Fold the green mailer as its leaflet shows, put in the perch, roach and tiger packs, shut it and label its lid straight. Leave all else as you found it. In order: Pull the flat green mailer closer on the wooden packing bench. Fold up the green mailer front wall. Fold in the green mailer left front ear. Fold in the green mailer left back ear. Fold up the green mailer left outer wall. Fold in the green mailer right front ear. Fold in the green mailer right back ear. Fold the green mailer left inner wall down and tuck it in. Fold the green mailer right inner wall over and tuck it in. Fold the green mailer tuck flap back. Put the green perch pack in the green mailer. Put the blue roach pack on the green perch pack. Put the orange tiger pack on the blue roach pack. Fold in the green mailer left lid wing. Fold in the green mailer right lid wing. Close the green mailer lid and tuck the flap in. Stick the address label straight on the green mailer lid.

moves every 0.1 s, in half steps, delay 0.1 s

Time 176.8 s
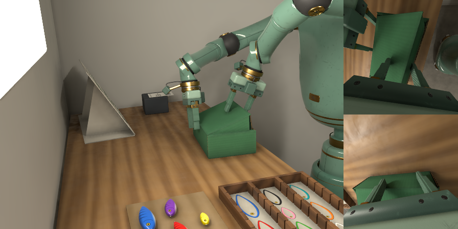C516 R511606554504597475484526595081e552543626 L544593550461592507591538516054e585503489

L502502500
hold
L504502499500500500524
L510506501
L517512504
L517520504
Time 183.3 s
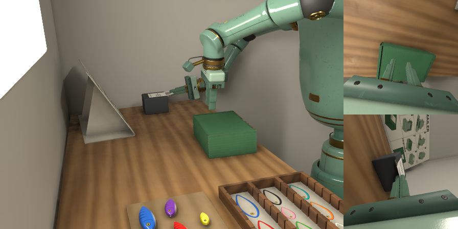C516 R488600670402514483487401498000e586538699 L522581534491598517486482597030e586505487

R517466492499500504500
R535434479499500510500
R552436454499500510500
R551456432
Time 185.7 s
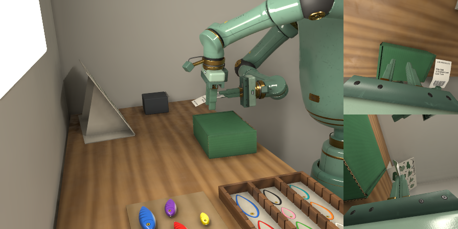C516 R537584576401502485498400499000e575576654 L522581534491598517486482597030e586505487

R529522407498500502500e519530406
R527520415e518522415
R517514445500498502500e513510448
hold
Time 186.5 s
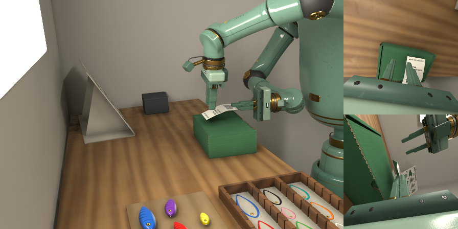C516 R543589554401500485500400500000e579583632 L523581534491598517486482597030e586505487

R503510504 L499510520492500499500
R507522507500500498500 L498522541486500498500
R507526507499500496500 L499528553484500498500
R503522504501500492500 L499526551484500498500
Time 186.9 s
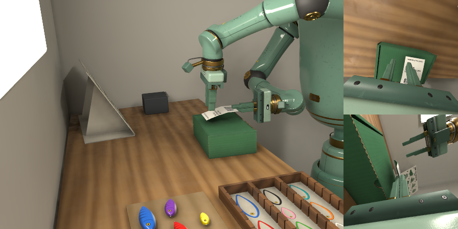C516 R544591554401500485500400500000e580583633 L522584538491599512486487598030e583505492

R502520500502500486500 L498528547486500498500e480526561
R500518500503500481500 L498532545486500498500e486534557
R500514500503500479500 L499540538
R500508500503500479500 L500542530496500501500
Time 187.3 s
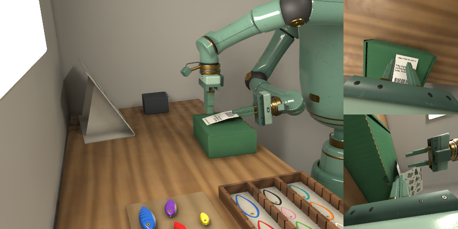C516 R544596555402510485491400499000e581584633 L522590548493600501485498599030e579511506

R502504500 L502540516
R502502500501500496500 L501532504
L500524500
L500516502
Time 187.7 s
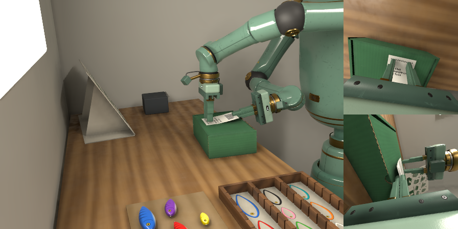C516 R544597555403519485481402497000e582584634 L522599552494600499485500599030e578517511

hold
hold
L502510500
hold
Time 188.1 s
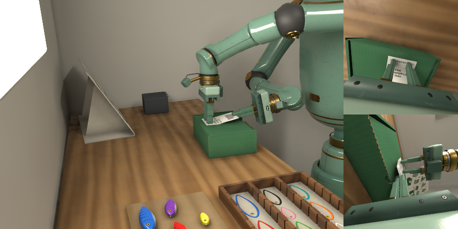C516 R544597555403519485481402497000e582584634 L522600552493600499485500599029e578518511

R500498500500498500512
R500492500500486500500 L502508500
R504488499500474500500e457466538 L502506502
R521490503500466502500 L502506502498500500500
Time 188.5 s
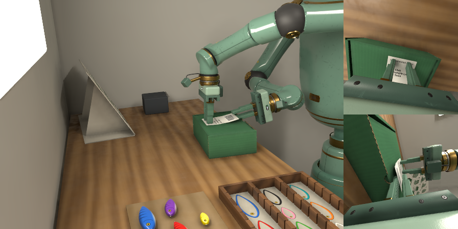C516 R544596555404519482481402497012e580583635 L522600552493600499485500599029e578518511

R539494507499464504500
R552500509499462506500
R554510511497462506500
R533538507495464507500e474466534
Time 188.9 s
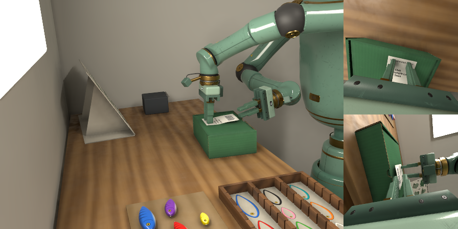C516 R550595555410517460484401493012e573576646 L522600552493600499485500599029e578517511

R509562507495468509500e474468520
R490556503497478506500 L506506501
R484532500 L514506502
R490512499 L529506504
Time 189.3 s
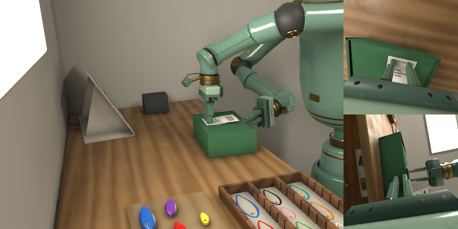C516 R555605557422510438492401494012e568570650 L522600552493600499485500599029e578517511

R496504501 L537506505
L541506506
L545506506
L547506505
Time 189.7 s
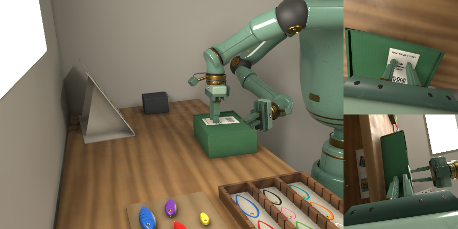C516 R554607557423510438492401494012e568570650 L528600553492600499485500599030e579514507

L549506505e503476494
R498498498 L547506505
L545506506
L539506505
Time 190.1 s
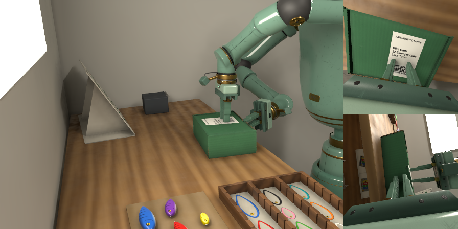C516 R554607557422510438492401493012e568570650 L537600554492600499485500599030e580509505

L533506503
L520506501
hold
hold
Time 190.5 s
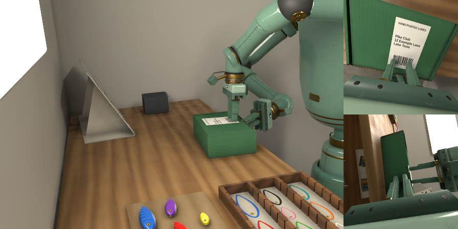C516 R554607557422510438492401494012e568570650 L543600555492600499485500599030e580506504

hold
R513494520500500500530 L524468501498500498523
R526486545500500500540 L544434496498500498535
R531480564500500500540 L540424466
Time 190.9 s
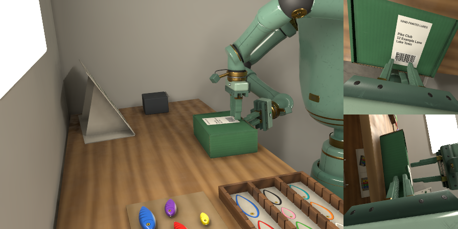C516 R555606560422510438492401493026e568570652 L547596555493600499485500599053e581504504

R521478576500500500531e507476564 L529440433500500500505
R505478578e502462570 L515458409
R493478582500500500508e504454572 L506468400500500498505
R490476584e509448576 L504472398500500498500
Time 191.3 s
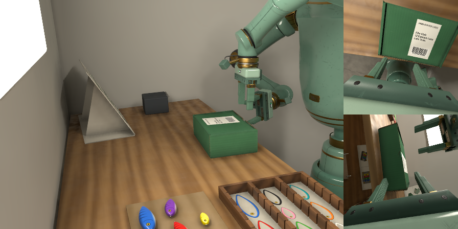C516 R559601576423511438492401493081e570565665 L552585541493600499485500599075e588493491

R491478580e518450574 L506474398500500500505
R495486549e519472548 L506474398
L505476404e552510426
L503486437e533516451
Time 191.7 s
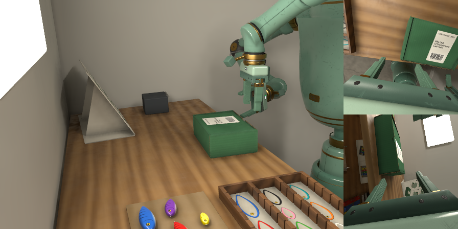C516 R557598589423511438492401493081e573555680 L553580522493600499485500599080e598491473

Le513510480
hold
hold
hold
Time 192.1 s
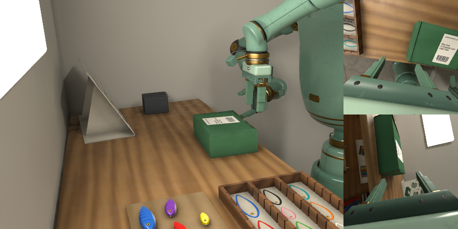C516 R557598589423511438492401493081e573556680 L553579514493600499485500599080e603493467

hold
L500500498
R500502500
hold
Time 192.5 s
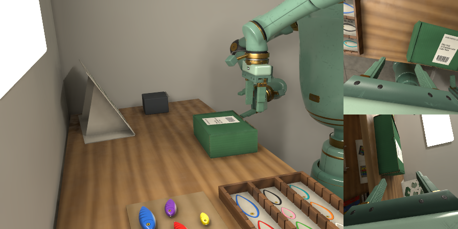C516 R557598589422511438492401493081e573555680 L553579514493600499485500599080e603493467

hold
hold
hold
hold
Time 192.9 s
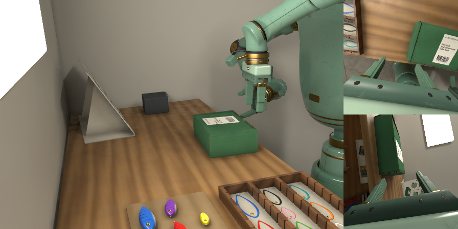C516 R557598589422511438492401493081e573556680 L553579514493600499485500599080e603493467

hold
hold
hold
hold
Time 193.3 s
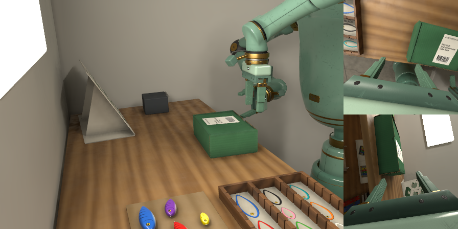C516 R557598589422511438492401493081e573556680 L553579514493600499485500599080e603493467

done
